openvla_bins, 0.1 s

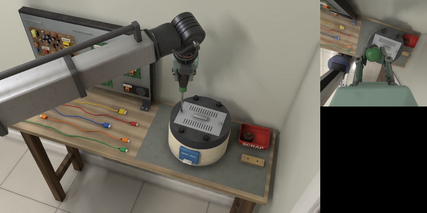R 74 -96 1001, 3 40 92, 100 1 -3, 32. Base. Camera 986, 0 -68 -73

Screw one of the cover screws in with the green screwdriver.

128 128 128 128 156 158 0 128 128 128
